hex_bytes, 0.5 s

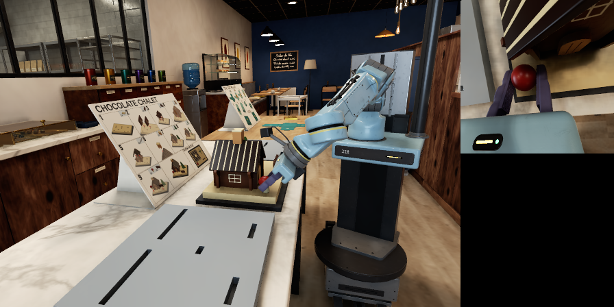R 81 258 654, -68 70 20, 29 0 96, 32. Base. Camera 1132, -1 27 96, 100 5 0

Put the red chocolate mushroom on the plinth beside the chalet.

7E17FF822800800800950800800800
